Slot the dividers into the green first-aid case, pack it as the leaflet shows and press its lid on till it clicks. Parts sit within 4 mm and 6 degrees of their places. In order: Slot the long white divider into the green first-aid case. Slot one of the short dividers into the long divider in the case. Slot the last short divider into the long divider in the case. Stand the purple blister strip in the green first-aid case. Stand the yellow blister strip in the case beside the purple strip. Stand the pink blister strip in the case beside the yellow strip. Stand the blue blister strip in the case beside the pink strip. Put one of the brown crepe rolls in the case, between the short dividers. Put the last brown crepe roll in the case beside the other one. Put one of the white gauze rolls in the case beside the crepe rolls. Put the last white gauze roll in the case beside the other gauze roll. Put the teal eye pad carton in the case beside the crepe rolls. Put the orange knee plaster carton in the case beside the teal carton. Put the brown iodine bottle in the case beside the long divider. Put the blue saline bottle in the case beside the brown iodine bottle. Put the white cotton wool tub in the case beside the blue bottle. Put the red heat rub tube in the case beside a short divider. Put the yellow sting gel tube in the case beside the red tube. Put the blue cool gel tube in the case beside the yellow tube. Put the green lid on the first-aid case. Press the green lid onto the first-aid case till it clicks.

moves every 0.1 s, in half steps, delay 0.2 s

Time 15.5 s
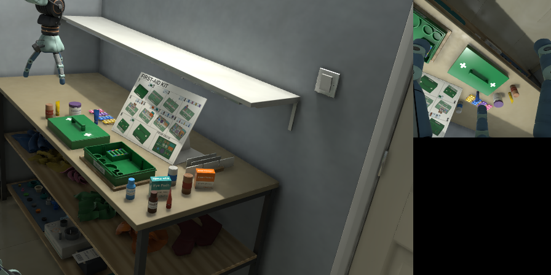C522 R370612639500600500426500567142t500418647i571541647m429541647e335515568

hold
B500499500
B501496499
B502492498
B503488496
B504484495
B505481495
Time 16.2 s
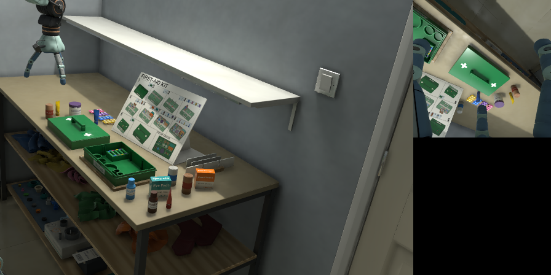C522 R372612638500600500426500568142t500418647i571541647m429541647e337515567

B506477494
B507474493
B508471492
B508469491
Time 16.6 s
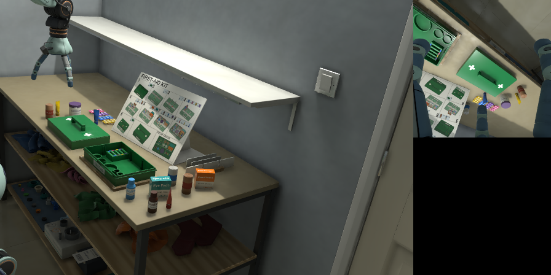C522 R382612633500600500428500569142t500418647i571541647m429541647e346515562

B508467490
B509465490
B510463490
B510463490
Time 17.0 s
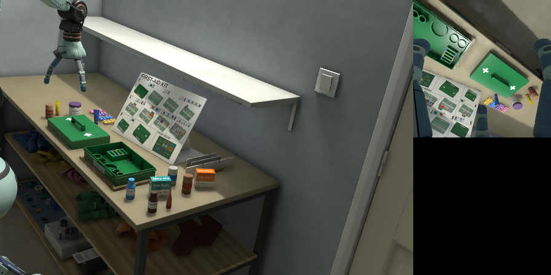C522 R397612625500600500430500571142t500418647i571541647m429541647e359515555

B510462489
B509462489
B509462489
B510462490
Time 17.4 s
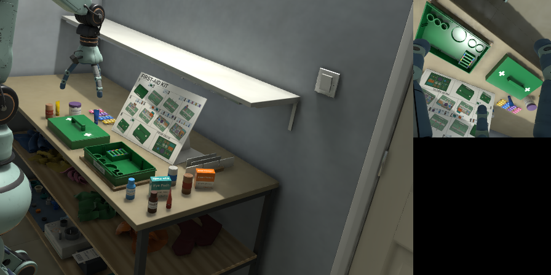C522 R414612615500600500432500573142t500418647i571541647m429541647e374515546

B510463490
B509465490
B508467490
B508469491
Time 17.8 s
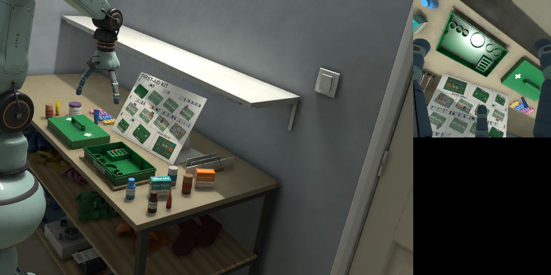C522 R429612605500600500434500575142t500418647i571541647m429541647e385515539

B507472492
B507474493
B506477494
B505481495
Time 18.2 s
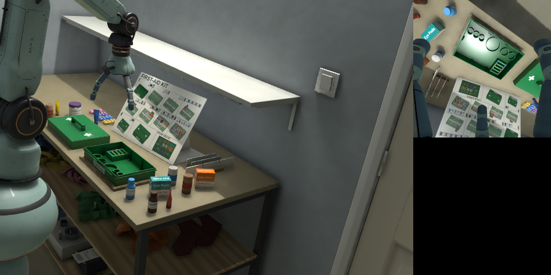C522 R442612596500600500436500577142t500418647i571541647m429541647e397515531

B504485496
B503489497
B502492498
hold
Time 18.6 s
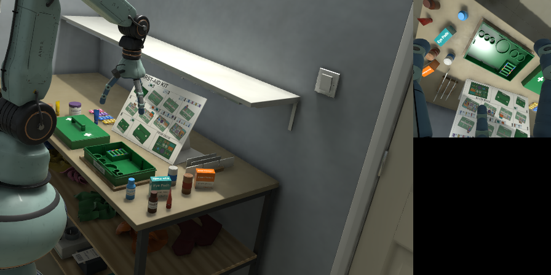C522 R451612590500600500437500578142t500418647i571541647m429541647e405515525

hold
hold
Rt500501499i498499499m502499499
Rt500509503i490494503m510494503
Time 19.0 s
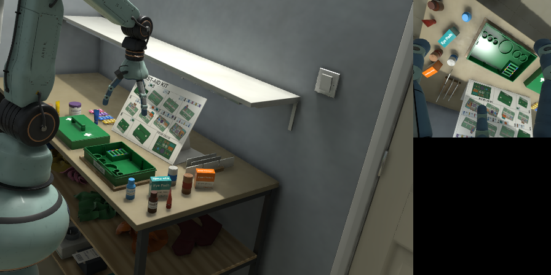C522 R453612588500600500438500578142t500418647i571541647m429541647e406515524

Rt500528507i489494503m511494503
Rt500528507i488493503m512493503
Rt500528504i491495501m509495501
Rt500528500i493496500m507496500
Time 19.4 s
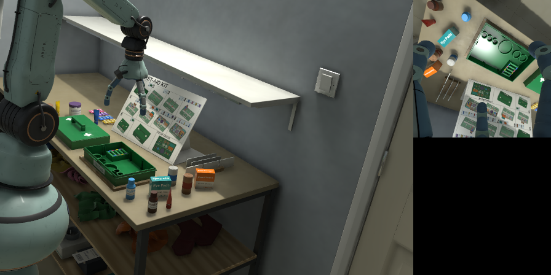C522 R453612589500600500438500578129t500429650i563536649m437536649e406515524

Rt500528498i494496499m506496499
Rt500528495i494497499m506497499
Rt500529491i494497499m506497499
Rt500525489i494497498m506497498
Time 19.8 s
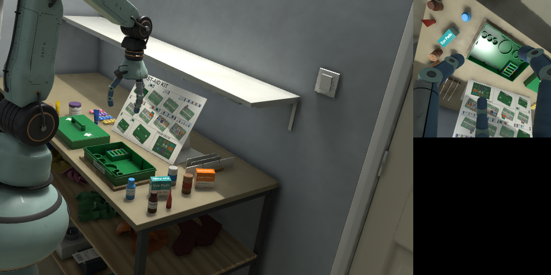C522 R453612589500600500438500578083t500472653i552530649m448530649e406515524

Ri494496498m506496498
Rt500507496i495497498m505497498
R504500500502500500500
R526498502516500505500
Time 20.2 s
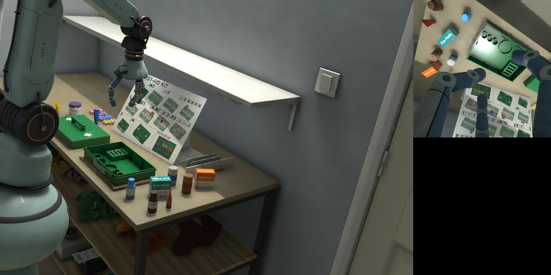C522 R453612589500600500438500578052t500500642i544525647m456525647e406515524

R550498504533500509500
R574504504545500512500
R590512507551502514500
R599526516549502512500
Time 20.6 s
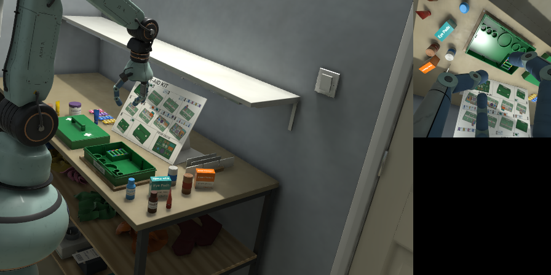C522 R458612590496599513438488577050t500501641i542524646m458524646e406515524

R598538524541500511500
R596552532531500511500
R595562538523500510500
R591570543515498507500
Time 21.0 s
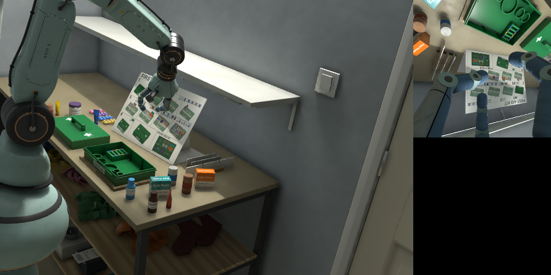C522 R481617595486586548441453566050t500501641i542524646m458524646e426521533

R590576547509498507500
R588578551507498509500
R588582551507498509500
R584584551507498509500
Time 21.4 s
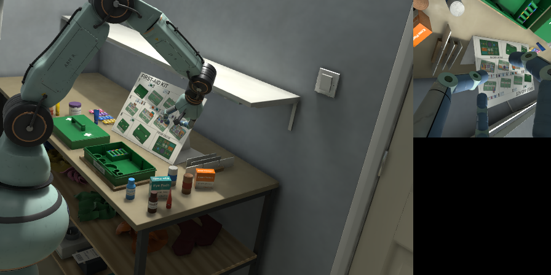C522 R501632604479580557444443560050t500501641i542524646m458524646e451537543

R582586553509498509500
R572586552511498511500
R560586551511496513500
R540582549509496513500
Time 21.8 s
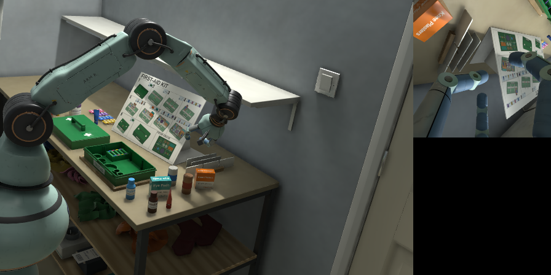C522 R518647614473575561447436556050t500501641i542524646m458524646e467555548

R519572544509498511500
R505558535507498509500
R502542524505498506500
R499522514
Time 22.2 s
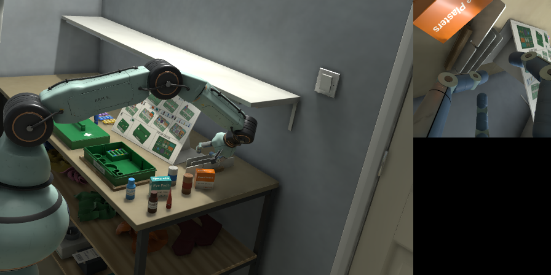C522 R528666624464567565452427549050t500501641i542524646m458524646e480587554

R498508506
R498500502500500500500
hold
hold
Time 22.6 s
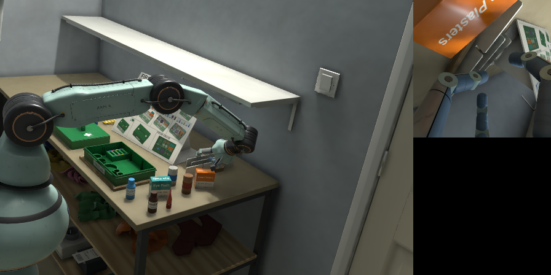C522 R528670627462565566454425547050t500501641i542524646m458524646e480591555

R508490481498500504500t500499500
R518480457497500510500
R525478440495500514500
R530480428493500515500
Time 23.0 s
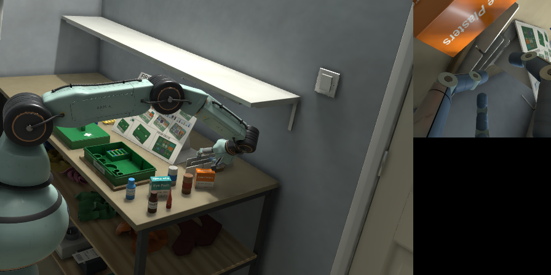C522 R529668622460565565456424548049t500500641i542524646m458524646e481591552

R533480420493500517500
R532484428493500515500
R519502484492498497500
R502524546494496477500
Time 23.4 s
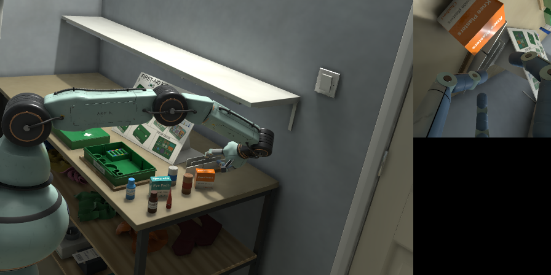C522 R536663606453563562465423553049t500500641i542524646m458524646e486600544

R481540583492496469500
R471548588489498467500
R479532583482498470500
R490514577478498476500
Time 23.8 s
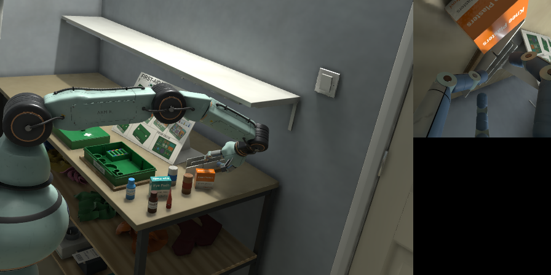C522 R534672620465575556450434556049t500500641i542524646m458524646e481594554

R497510562481500482500
R499512540489500489500
R501508518494500496500
hold
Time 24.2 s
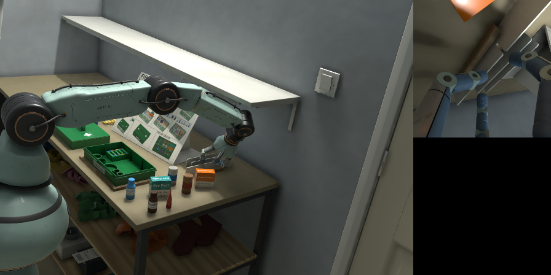C522 R533675633475586546442449563049t500500641i542524646m458524646e477595563

R500500500
hold
R500502500
R498514502494502496500
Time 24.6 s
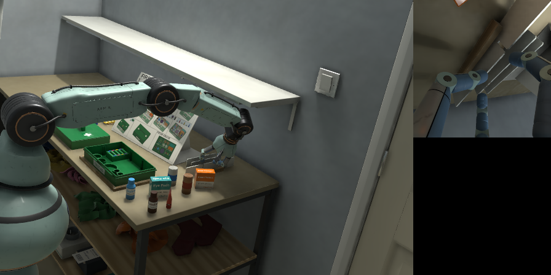C522 R533675634476586545441450564049t500500641i542524646m458524646e476596564

R494526504491502491500
R492528505493500493500
R494524505
R498516504
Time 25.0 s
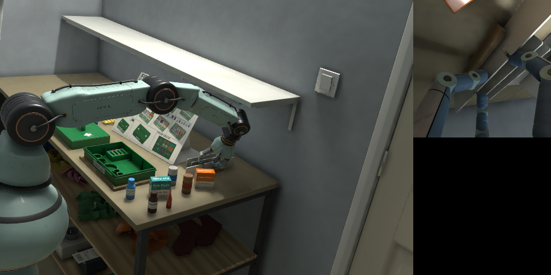C522 R532680634479589541440455566049t500500641i542524646m458524646e475596566

hold
hold
hold
hold
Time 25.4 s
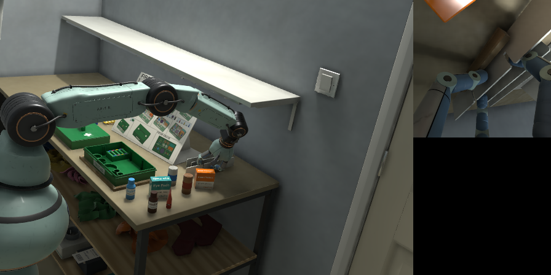C522 R532682635479589541440456567049t500500641i542524646m458524646e475597566

hold
hold
hold
Ri496497500m504497500
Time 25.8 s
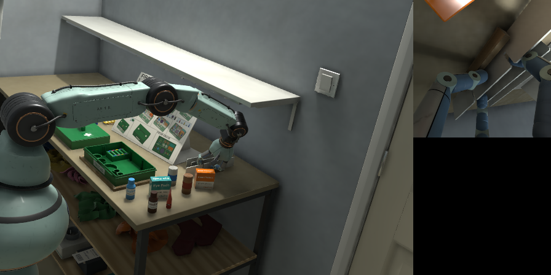C522 R532682635479589541440456567049t500500641i542524646m458524646e475597566

Ri498499501m502499501
Ri498499501m502499501
Rt500500501i498499501m502499501
Ri498499501m502499501
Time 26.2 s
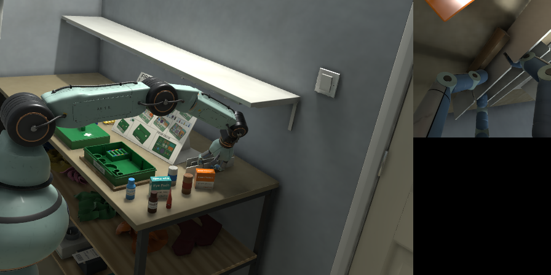C522 R532682635479589541440456567046t500500641i540523647m460523647e475597566

Ri498499501m502499501
Ri498499501m502499501
Ri498499501m502499501
Rt500501499i498499501m502499501
Ri497498501m503498501
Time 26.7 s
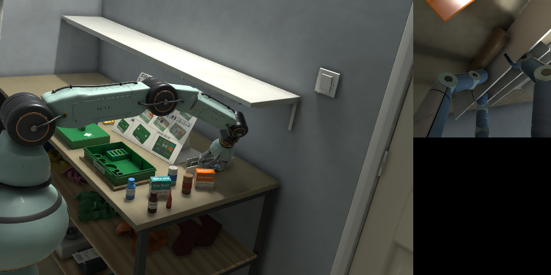C522 R532682635479589541440456567042t500500642i537522648m463522648e475597566

Ri497498501m503498501
Rt500501499i496498500m504498500
Ri496497500m504498500
Rt500497501i495497500m505497500
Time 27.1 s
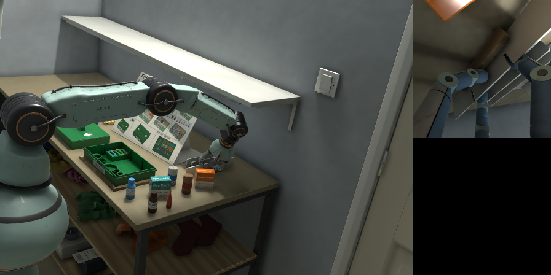C522 R532682635479589541440456567037t500501641i535520649m466520649e475597566

Rt500496501i495497500
Rt500496501i495497500m504498500
R502500498t500499500i495496499m505497500
Rt500503499i495496499
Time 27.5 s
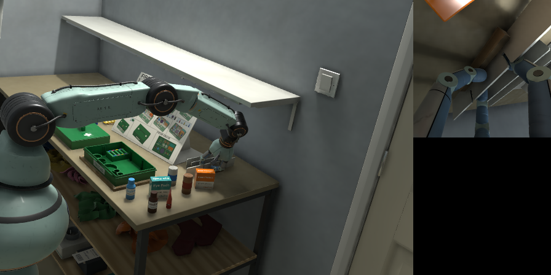C522 R532682635479589541440456567031t500497642i530517649m471517649e475597566

R500500500t500504498i495496499m505497500
Ri495496499m505497499
Rt500504497m505497499
Rt500506496m506496498
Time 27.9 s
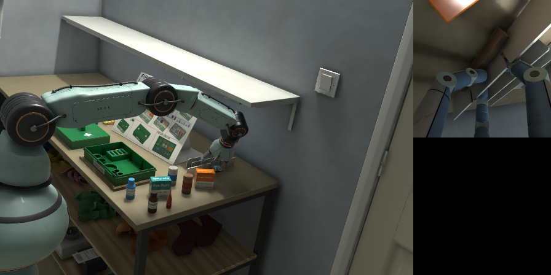C522 R532682635479589541440456567023t500500641i525515649m475514649e475597566

Rt500506497i498497499
R500492500t500507496m503497499
R500478500t500507495i499497499
R500468500t500506496m502496499
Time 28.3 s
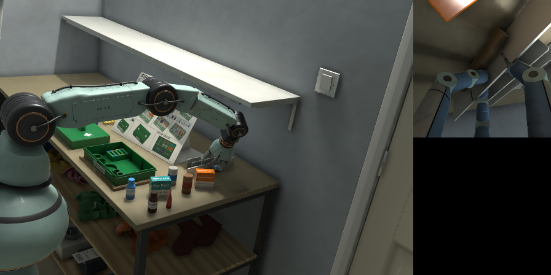C522 R532681635479589541440456567021t500501641i524515649m478514649e475597566

R500468500
R500478500
R500490500
hold
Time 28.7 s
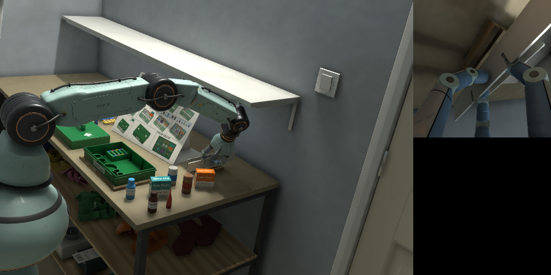C522 R532675635479589541440456567022t500501641i524515648m478515649e474592566

hold
R501478484527502516500t500499499
R502456470553502534500t500497500
R505442458569502546500t500495501
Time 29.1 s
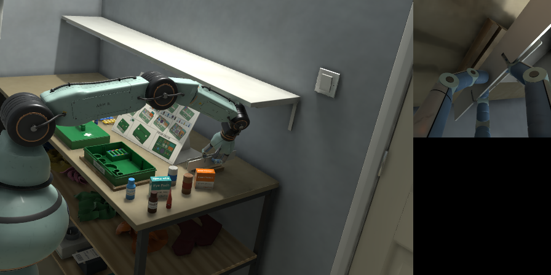C522 R531673634476585547442448563021t500501641i524515648m478515649e476591563

R503438458574502550500t500495501
R498430454570504558500i498498499
R486422445553508566500t500501498i498498499
R469422439504510569500t500510494i498498499m503498499
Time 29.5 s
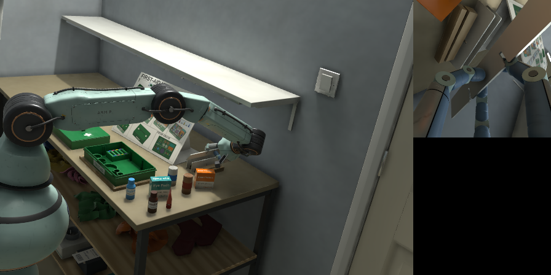C522 R531658626454539580470409527021t500495642i524512648m479511648e484601549

R451424440457508565500t500506499i498498500
R437426441425508554500t500503502
R431426440410510541500i498496499m502496499
R427424436403512528500t500502500
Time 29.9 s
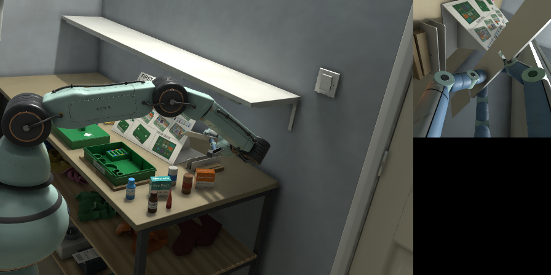C522 R522642613446533578516414548018t500498642i523512648m480512648e482580544

R421426439400516520500
R405440462403526510500
R386462491408532499500m501496499
R374486518423534490500
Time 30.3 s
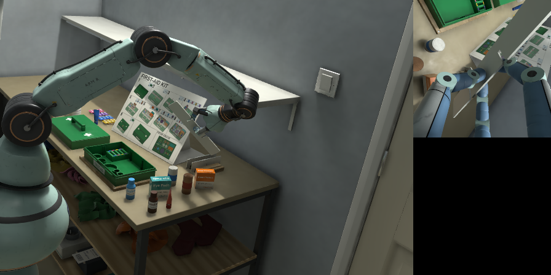C522 R504628601448570549538468587018t500497644i523512648m480512648e463548544

R371502538435536483500
R368510543450536478500
R366512545462534473500
R366512543475532468500
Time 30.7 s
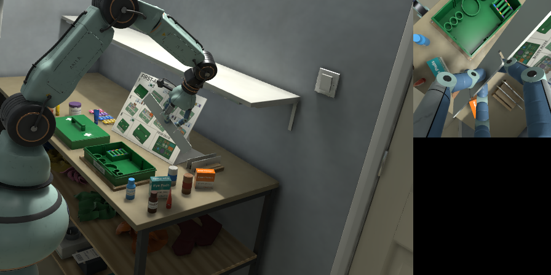C522 R477629607467592520561505579018t500497644i523512648m480512648e437530548

R372518542487528467500
R391542533493522465500
R418568523497514464500
R445582516499508464500
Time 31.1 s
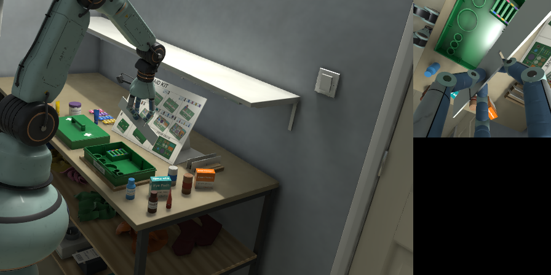C522 R451635615495599511576497564019t500497644i523512648m480512648e420523547

R459588511499504466500
R469588506499500468500
R476584502498500472500
R482574503500500478500
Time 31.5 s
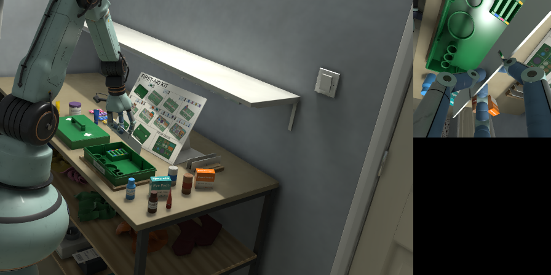C522 R442654618522597509575477562019t500497644i523512648m480512648e416527558

R488558501499500486500
R496532500
R500510500500500498500
hold
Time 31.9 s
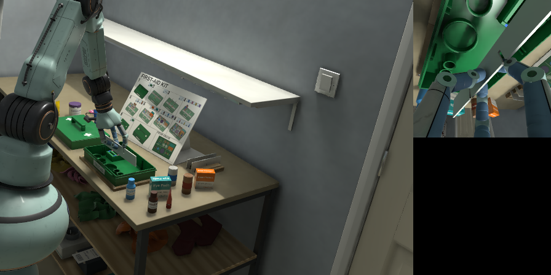C522 R439666618533594508572469562019t500497644i523512648m480512648e414533569

hold
R509496507494504505500
R517496513489506513500
hold
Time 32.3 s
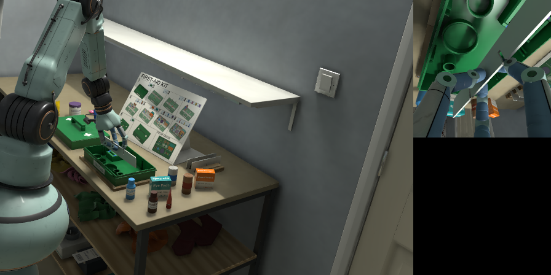C522 R440666619532595506573471562019t500497644i523512648m480512648e415534570

R504500502498500504500
hold
hold
R498502500498500500500
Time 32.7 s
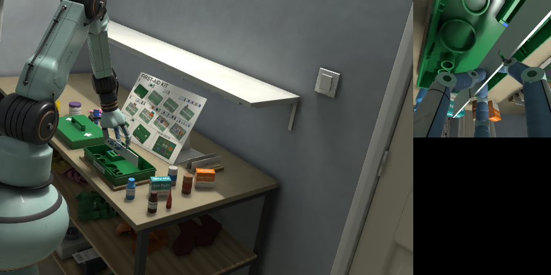C522 R441666620527596502575477562019t500497644i523512648m480512648e417534570

R498504500496500502500
hold
R500502500
R500506500
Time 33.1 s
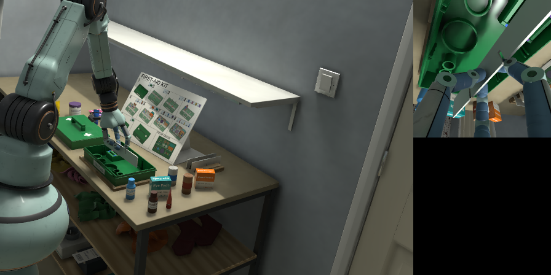C522 R441667620527596501575479563019t500497644i523512648m480512648e417535571

R498514500
R498516502
R498514502
hold
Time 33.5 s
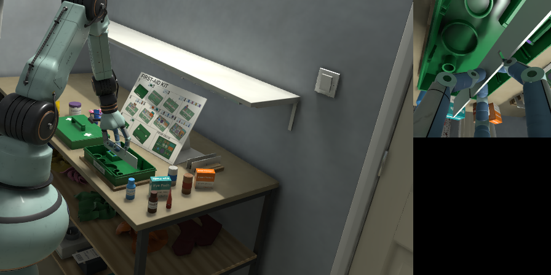C522 R441669620527596501575479563019t500497644i523512648m480512648e417536573

R500502502
R500504500502502500500
R500508498504502502500
R502510496506500504500
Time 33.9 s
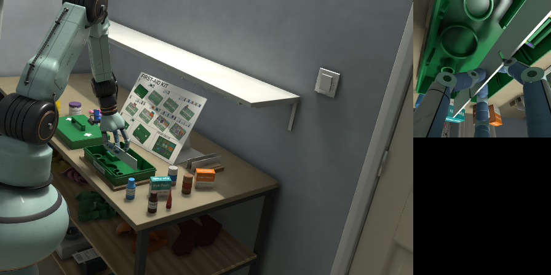C522 R441670620527596501575479562019t500497644i523512648m480512648e417537573

R502510496506498504500
hold
hold
hold
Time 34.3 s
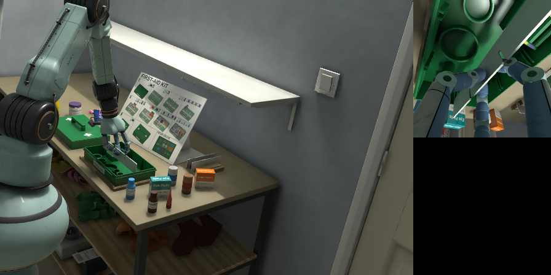C522 R441672620524597504576478562019t500497644i523512648m480512648e418537573

R500522500
R500542500
R500542500
R500530500
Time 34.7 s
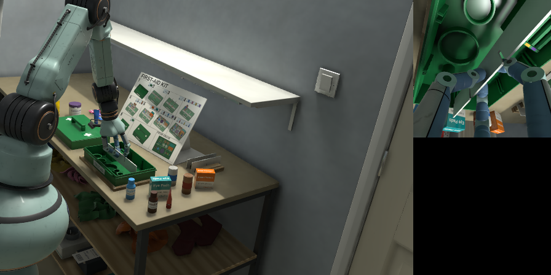C522 R441677620524597504576478562019t500497644i523512648m480512648e419540576

R500516498
hold
hold
R500502500
